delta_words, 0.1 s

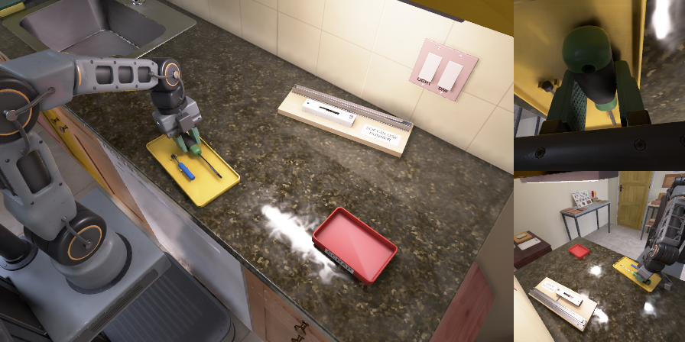R -194 660 584, 17 97 -19, 77 -1 63, 29. Base. Camera 686, -2 80 59, 100 3 0

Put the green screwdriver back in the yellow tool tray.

R right 0 open 12
